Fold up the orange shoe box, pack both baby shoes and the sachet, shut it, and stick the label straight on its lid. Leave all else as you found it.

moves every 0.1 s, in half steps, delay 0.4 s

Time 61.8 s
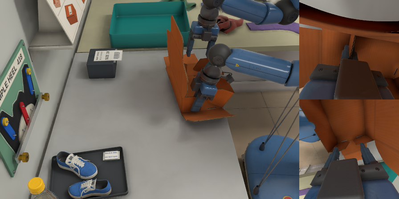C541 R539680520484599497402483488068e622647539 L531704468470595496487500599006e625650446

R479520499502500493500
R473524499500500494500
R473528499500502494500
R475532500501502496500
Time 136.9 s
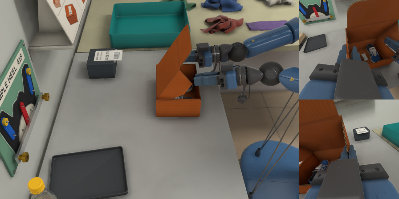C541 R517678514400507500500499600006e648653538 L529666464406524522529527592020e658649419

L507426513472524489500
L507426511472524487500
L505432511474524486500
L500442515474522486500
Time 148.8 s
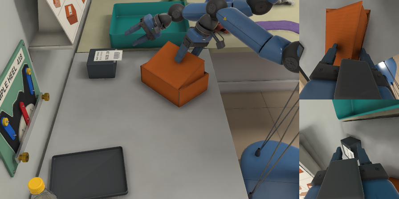C541 R470683559413550501550587500048e598638545 L525681513455589498571537559072e606644458

R499500498 L511510510
R497502480 L511514510502498499500
R494502460 L508518506
R494504452 L507522502
R491504451 L505524503
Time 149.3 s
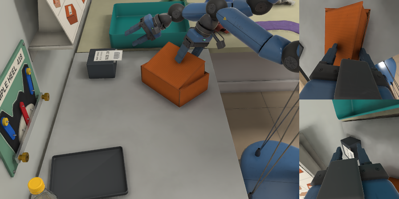C541 R470683559413550501550587500048e598638545 L525682514455589497571537560077e606643459

R491504451500498500500 L505526503
R492502453 L504526501
R494504452 L502524501
R492504454 L502522499
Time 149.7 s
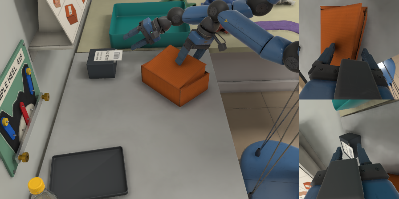C541 R468684551413550501550587500048e597638543 L527686515455589498570537560086e607644459

R495502472 L502514499
hold
L500504500
hold
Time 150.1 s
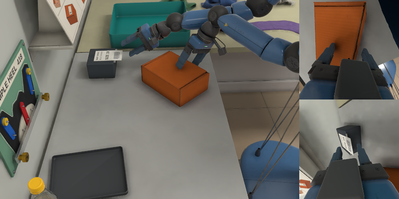C541 R467685540413550500550587500048e596637539 L527690516455589497570537560086e608644458

hold
hold
hold
R501500502
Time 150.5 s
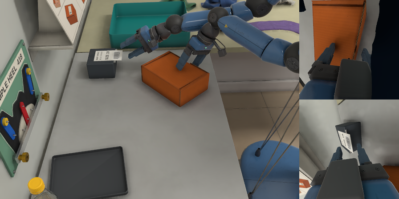C541 R466685538413550500550587500048e595637537 L528692516455589497570537560086e608644458

hold
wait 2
R480506501
R461510502
R459506500500498500500
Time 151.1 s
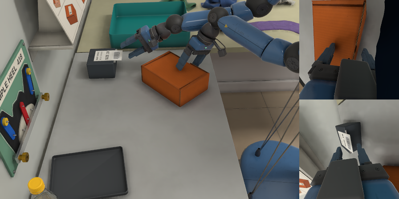C541 R466685538413550500550587500048e595637537 L528692516455589497570537560086e608644458

R471502499
R485500500
hold
hold
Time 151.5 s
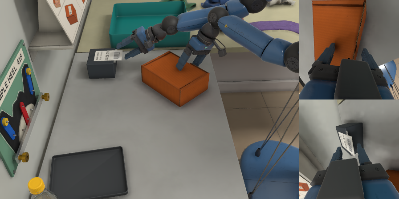C541 R461686538413550500550587500048e589633537 L528692516455589497570537560086e608644458

R500500500499500498460
R500500500499500498460
R500500500500500500460
R500500500
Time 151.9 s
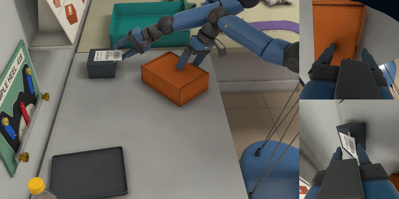C541 R458686538413550499550587500048e583628538 L528692516455589497570537560086e608644458

R500500500500500500460
hold
hold
hold
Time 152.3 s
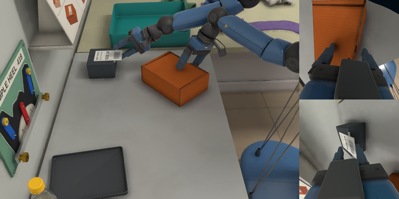C541 R458686538413550499550587500033e583628538 L528692516455589497570537560086e608644458

R498496501
R498476501
R498452501
R500444500
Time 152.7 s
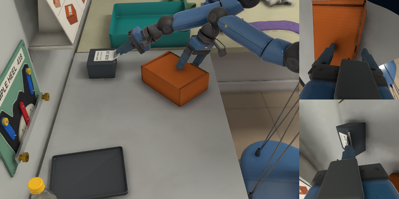C541 R458686538413550499550587500000e583628538 L528692516455589497570537560086e608644458

R502442499
R500442500
R500446500
R498468501
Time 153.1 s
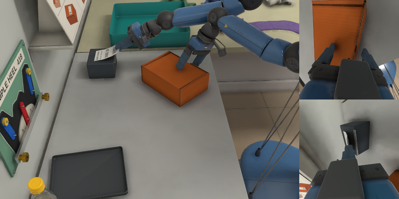C541 R458679538414550499550586500000e586630538 L528692516455589497570537561086e608644458

R498490501
hold
hold
R536498486500488500500 L502460499506500492500
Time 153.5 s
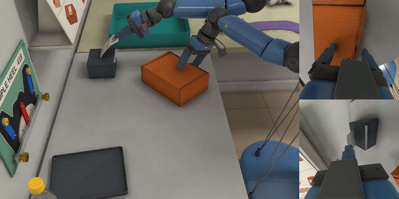C541 R458668538413550499550587500000e589632538 L528692516455589497570537560086e608644458

R573494471500474500500 L500418494511500487460
R590494466500468500500 L494410469513500486460
R592492464501468502500 L490428439512498484460
R592496464501468502500 L487442419514498484500
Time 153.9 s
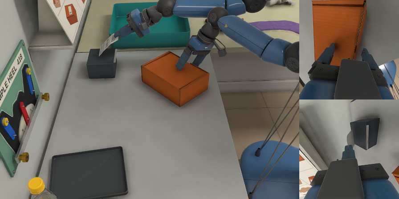C541 R459667538413550498550587501000e589632538 L528691516456590497571537561086e608644458

R588498465500468500500 L483446413512500484460
R588502465500468500500 L483448411512500484460
R590506464500468500500 L483452420511500487460
R592508465500468500500 L491470451506500492461
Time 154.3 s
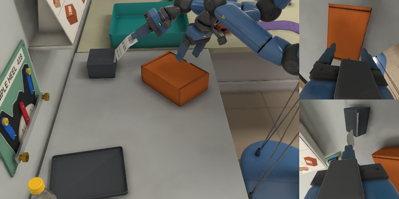C541 R478666531416550479548587512000e605643539 L526673507466594507574522564074e605644455

R592508465500466500500
R593508467500466500500 L500498500
R585510469499470498500
R553506480498482499500
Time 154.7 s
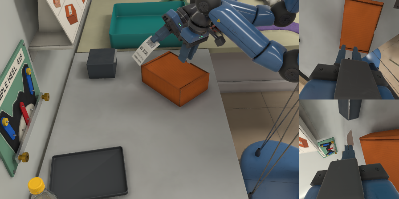C541 R497666523423550460544587523000e620649539 L523663489476596516575508565017e600644448

R518502491498492501500
hold
R500502500
hold
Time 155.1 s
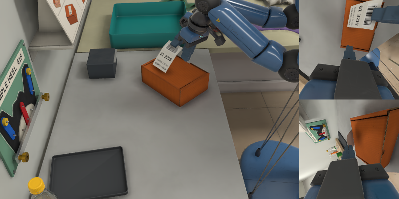C541 R516668517434550444538586532000e632652539 L523662488476596515575508565000e599644447

hold
L502500501
R502500499
L501500502
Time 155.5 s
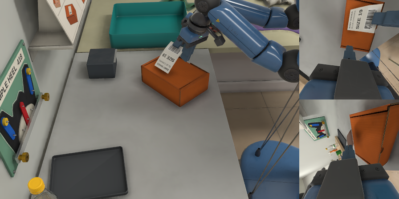C541 R517668516435550443537587533000e633652539 L523663488476596515575508565000e599644447

hold
L500498500
hold
R500508500
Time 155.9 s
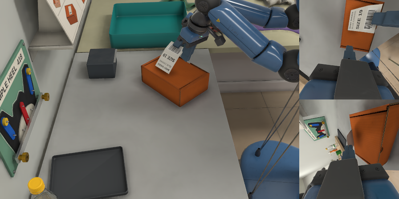C541 R517668516435550443537587533000e633652539 L523663488476596515575508565000e600644447

R499524498
R500536500 L493510512
R505538505 L480526534
R508538508 L472536551
R511538510 L471538555
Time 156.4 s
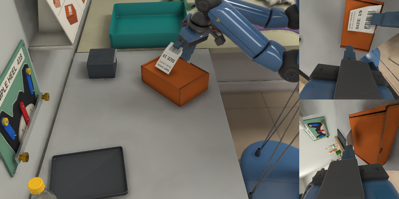C541 R517670516435550443537587533000e634652539 L523662488476596515575508565000e599644447

R510538508 L471538553
R508536506502500499500 L471540553501498502500
R505528505 L471542549
R503514503 L475546546
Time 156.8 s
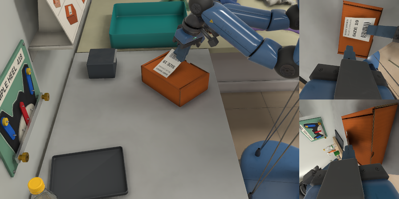C541 R518678517435550443537587533000e635652539 L518668496477596515575508565000e597643450

L481546536
L490542523
L495534514
L498526509
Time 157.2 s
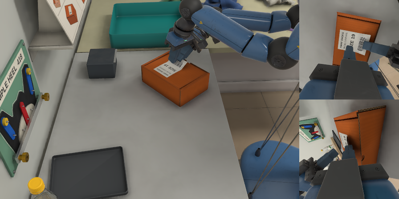C541 R519685518435550443538587533000e636652539 L512678508476596515575508566000e593639456

L492516500
L485506490501500498500
L476506479503500497500
L471506477503500497500
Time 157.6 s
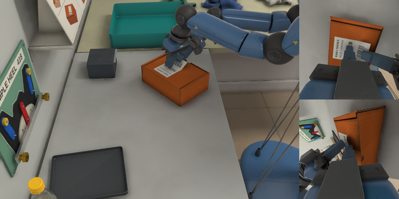C541 R520685518435550443538587533000e637652539 L510687512476596515575508566000e590636459

L470506473
L473506474501500498500
L470506473
L470506473502500499500
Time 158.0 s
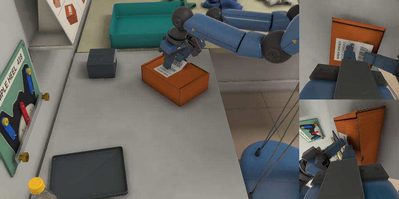C541 R519685518435550443537587533000e636652539 L507687511478596517575505566000e588635459

L478506479
L488508485500498500500
L494508493
L497508495498500501500
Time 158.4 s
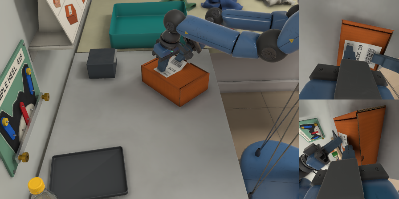C541 R519685518435550443537587533000e636652539 L502687507481596519575502566000e584633457

hold
R502498501499500498510
R503492503499500498509
R505490503500498500512
R503494503
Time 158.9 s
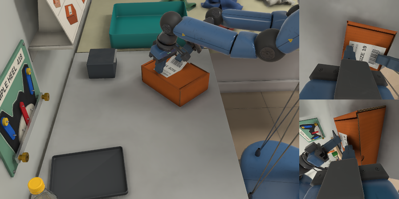C541 R519685518435550443537587533000e636652539 L500687505481596520575501566000e582632456

hold
R498500499
R505492505501500498500
R519478516505500495500
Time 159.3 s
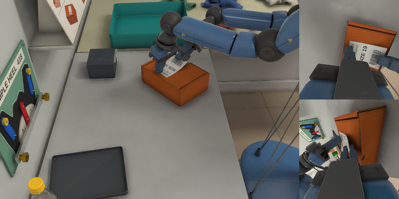C541 R520684519435550443537587533010e637652539 L500687505481596520575501566000e582632456

R509476510505500495500
R482484486505500495500
R460494467
R454504460
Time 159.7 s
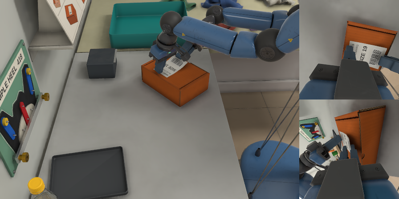C541 R521683519435550443538586534012e637652539 L500687505481596520575501566000e582632456

R460514465
R469524475
R479528485
R489524490
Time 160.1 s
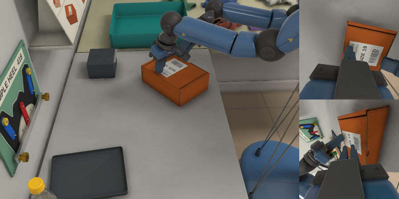C541 R518679517437555445541584536012e634652539 L500687505481596520575502566000e582632456

R502518501
R516510514
R527512524
R532512529
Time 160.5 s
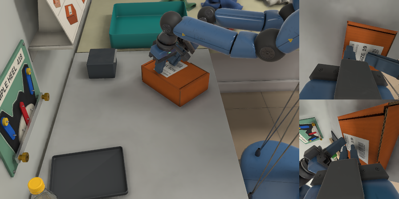C541 R512684511437555444541584536012e628651538 L500687505481596520575501566000e582632456

R535512530 L499508498
R535512532
R529512525
hold
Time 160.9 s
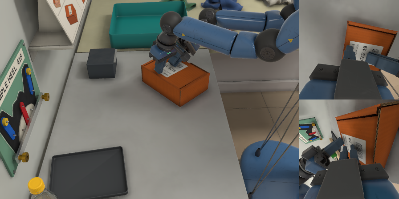C541 R514685513436553444540585536011e630651538 L500687504481596520575501566000e582632456

hold
hold
R517476525 L512474484495500505500
R531446548 L529442468490500509540
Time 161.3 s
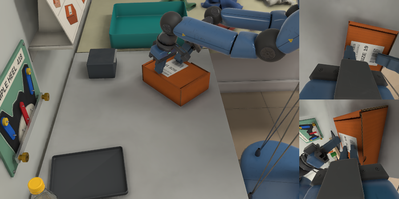C541 R519685518436553444540585535011e635652539 L500687504481596520575501566000e582632456

R536438567 L550442454489500513540
R543452578501500498540 L567462439487500514540
R545460583500500500540 L575476431489500513540
R540468581500500500540 L575482431488500511540
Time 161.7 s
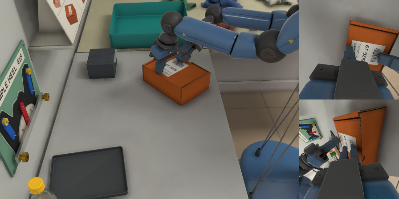C541 R521684520437554444540584536012e637652539 L501685503479596518575503566000e584633456

R523482550500500500540 L573484431488500511540
R509494518500500500540 L568484435490500509540
R502498501500500500540 L543490458493500506540
R500498500502500499539 L517496485497500503530
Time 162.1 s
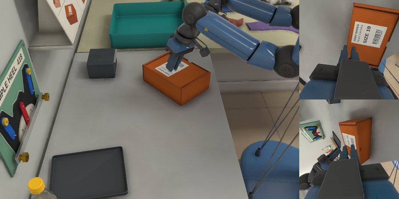C541 R530672537437554445541584536013e640652540 L514675491470595511574516565020e598643449

R500500500
L500502500499500498500
hold
hold
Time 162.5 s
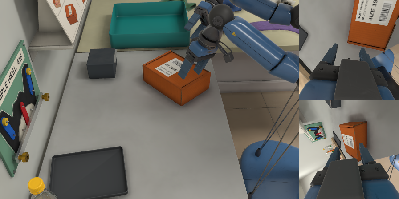C541 R533670543437554444541584536069e640652540 L527672478463593505572526564078e613650441

hold
hold
hold
hold
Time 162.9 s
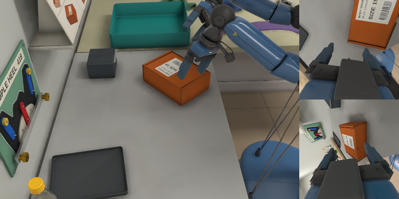C541 R532670543437555445541584536094e640652540 L527672478463593504573526564093e613650441

hold
hold
hold
hold
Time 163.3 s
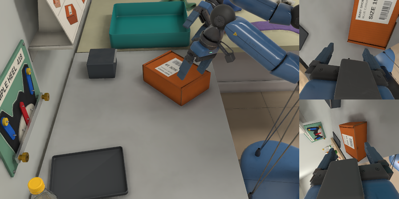C541 R533670543437555445541584536094e640652540 L527672478463593504573526564093e613650441

hold
hold
hold
hold
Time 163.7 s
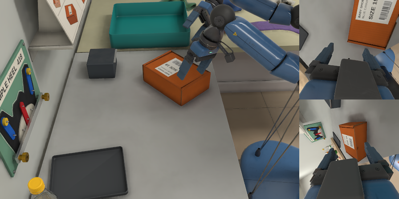C541 R533670543437555445541584536094e640652540 L527672478463593504573526564093e613650441

hold
hold
hold
hold
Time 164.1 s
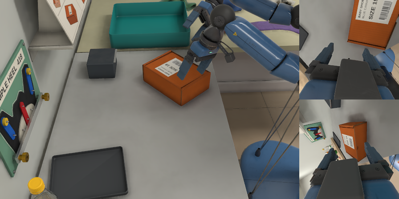C541 R533670543437555445541584536094e640652540 L527672478463593504573526564093e613650441

done
